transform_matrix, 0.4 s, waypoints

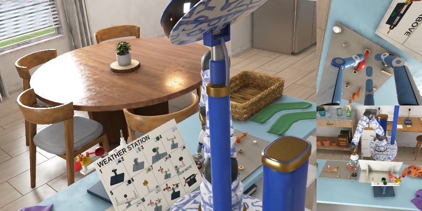R 329 -272 82, -1 1 -100, 100 -3 -1, 32, tips 0 -24 147, 21 12 146, -21 12 147. Base. Camera -594 828 1048, 67 -60 -43, -70 -71 -10
matrix: 0.029 1.000 -0.008 0.329 1.000 -0.029 0.011 -0.272 0.011 -0.008 -1.000 0.082; gripper: 0.032; thumb: 0.000 -0.024 0.147; index: 0.021 0.012 0.146; middle: -0.021 0.012 0.147
base: 0.000 0.000 0.000

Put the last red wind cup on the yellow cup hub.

matrix: 0.012 1.000 -0.005 0.329 1.000 -0.012 -0.003 -0.272 -0.003 -0.005 -1.000 0.074; gripper: 0.034; thumb: 0.000 -0.025 0.147; index: 0.022 0.013 0.146; middle: -0.022 0.012 0.147
